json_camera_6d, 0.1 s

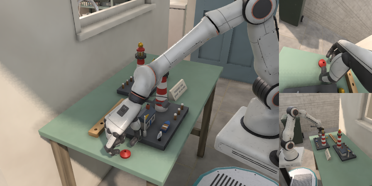R -56 215 891, 2 86 51, -78 34 -53, 28, tips 23 32 155, 23 101 156, 9 62 105, -14 57 94, -30 55 84. Base. Camera 666, -2 -86 -51
{"arm": {"position": [-0.056, 0.215, 0.891], "rotation": [0.628, 0.390, -0.673, -0.778, 0.335, -0.532], "gripper": 0.028, "thumb": [0.023, 0.032, 0.155], "index": [0.023, 0.101, 0.156], "middle": [0.009, 0.062, 0.105], "ring": [-0.014, 0.057, 0.094], "little": [-0.030, 0.055, 0.084]}, "base": [0.000, 0.000, 0.000]}

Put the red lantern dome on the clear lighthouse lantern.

{"arm": {"position": [-0.056, 0.230, 0.900], "rotation": [0.628, 0.391, -0.673, -0.778, 0.331, -0.534], "gripper": 0.028, "thumb": [0.023, 0.032, 0.154], "index": [0.023, 0.101, 0.156], "middle": [0.009, 0.062, 0.106], "ring": [-0.014, 0.058, 0.094], "little": [-0.029, 0.055, 0.084]}, "base": [0.000, 0.000, 0.000]}
